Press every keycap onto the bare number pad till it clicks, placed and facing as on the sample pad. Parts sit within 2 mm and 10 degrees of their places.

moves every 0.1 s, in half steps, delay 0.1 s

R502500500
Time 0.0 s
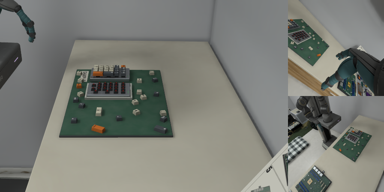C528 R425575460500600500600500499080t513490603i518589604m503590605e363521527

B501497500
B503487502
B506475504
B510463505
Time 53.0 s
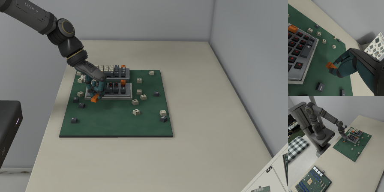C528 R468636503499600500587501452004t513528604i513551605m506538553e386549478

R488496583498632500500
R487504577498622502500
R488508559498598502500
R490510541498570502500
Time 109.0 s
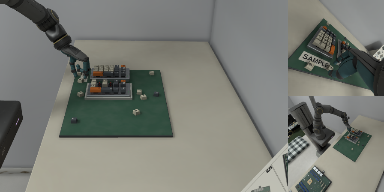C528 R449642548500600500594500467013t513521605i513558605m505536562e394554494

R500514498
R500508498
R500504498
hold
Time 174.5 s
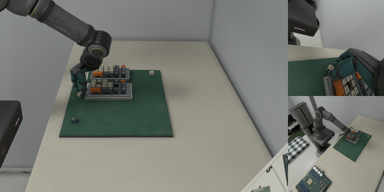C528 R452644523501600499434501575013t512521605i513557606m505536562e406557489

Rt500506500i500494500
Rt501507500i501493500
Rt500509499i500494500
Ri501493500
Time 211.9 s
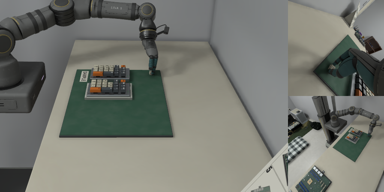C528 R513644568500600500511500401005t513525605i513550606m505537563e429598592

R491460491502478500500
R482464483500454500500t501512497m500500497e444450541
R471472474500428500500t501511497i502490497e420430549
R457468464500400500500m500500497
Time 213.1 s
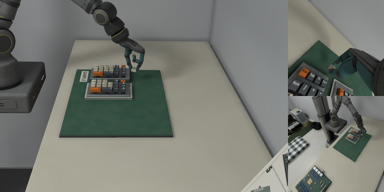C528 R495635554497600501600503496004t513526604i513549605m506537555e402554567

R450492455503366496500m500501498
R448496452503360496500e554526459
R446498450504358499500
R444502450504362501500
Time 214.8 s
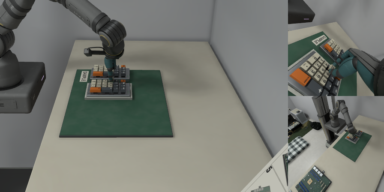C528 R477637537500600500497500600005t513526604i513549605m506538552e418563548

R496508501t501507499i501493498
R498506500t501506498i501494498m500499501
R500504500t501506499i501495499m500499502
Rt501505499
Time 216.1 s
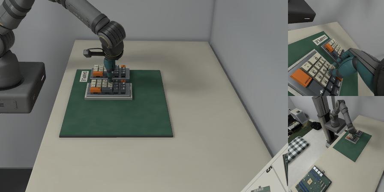C528 R476638537500600499496501600005t513525605i513550606m506537556e417563548

hold
Rt500503499i500497499
Rt500501500i500499500
Rt500499500i500501500
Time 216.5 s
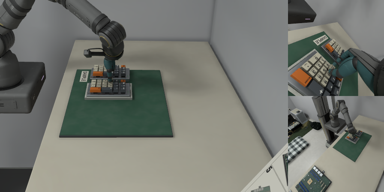C528 R476638537500600499496501600006t513525604i513550606m506537557e418563548

Rt500498500i500501500
Rt500498500i500502500
Rt500497500i500502500
Rt500494500i500506500
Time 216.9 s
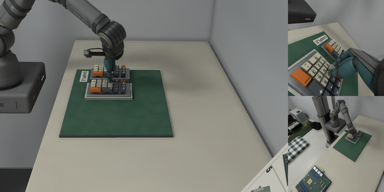C528 R476638537500600499496501600008t513524604i513552606m506537557e418563548

Rm500499503
Rt499494500
Rm500499503
Ri499500499
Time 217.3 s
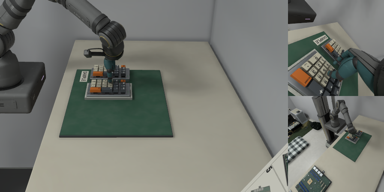C528 R476638537500600499496501600015t513519604i513557606m506536560e418563548

Rm499500502
R502498500
R502496500t500501500
R500492500t500502500
R500492500t500504500
hold
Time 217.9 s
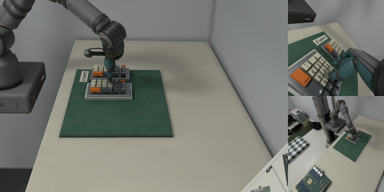C528 R476637538500600499496501600016t513518604i513557605m505536562e418563548

hold
hold
R501496482492500501500t500501500
R501494466484500500500
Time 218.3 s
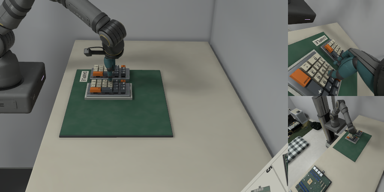C528 R476637537500600499495501600013t513521604i513557605m505536562e417563548

R503498466482500499500
R501504478
R501512492
R500516498
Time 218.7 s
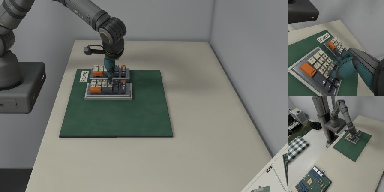C528 R476637533500600491496509600012t513521604i513557605m505536562e417562548

R500516500
R500518500i500501501
R500518498
hold
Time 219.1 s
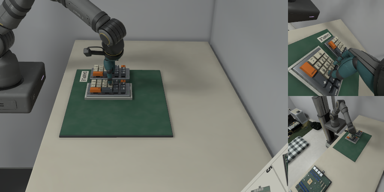C528 R476638533501600491495509600011t513521604i513555604m505536562e418563548

R501516496i500504501
hold
Ri499505502
Ri499505502
R501514496i499506502
R501506496
R501496496i499507502
R501486496504500501500
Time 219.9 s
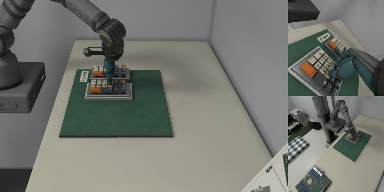C528 R476638533500600492495508600011t513522604i513555605m505536562e418563548

R500482498508500501500i500506501
R500482498
Ri500498499
Ri500496499
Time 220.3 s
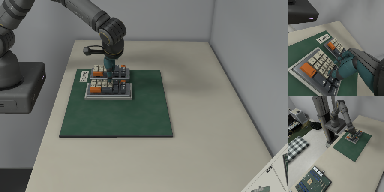C528 R476636533500600494495506600014t513522604i513561606m505536562e417563548

hold
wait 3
R502500502
hold
hold
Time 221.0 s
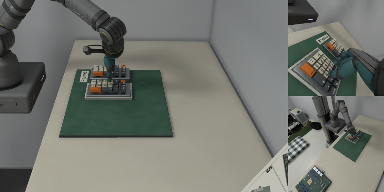C528 R476635533500600495495505600013t513522604i513558606m505536562e417563547

hold
hold
R508482513506500499500t500494500i500505500
R516462529510500499500t500488500i500511500
R527438550510500499500t500489500i500510500e500498514
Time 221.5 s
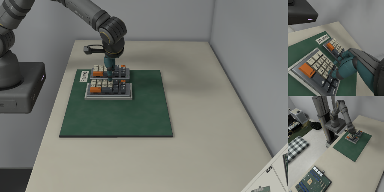C528 R477635533500600496495504600014t513521604i513559606m505536562e417563547

R535426566
R537440568
R530464559
R522486542
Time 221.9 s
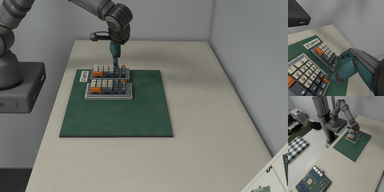C528 R481625542500600500495500600029t513510604i513568606m505536562e417562550

R515496524
R508498513
hold
hold
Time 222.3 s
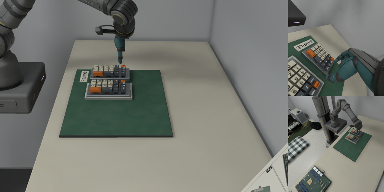C528 R484623548500600500495500600030t513510604i513568606m505536562e418563551

hold
hold
hold
hold
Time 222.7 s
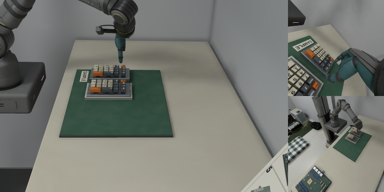C528 R484623548500600500495500600030t513510604i513568606m505536562e418563551

hold
hold
hold
hold
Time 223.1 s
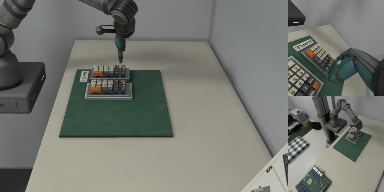C528 R484623548500600500495500600030t513510604i513568606m505536562e418563551

done
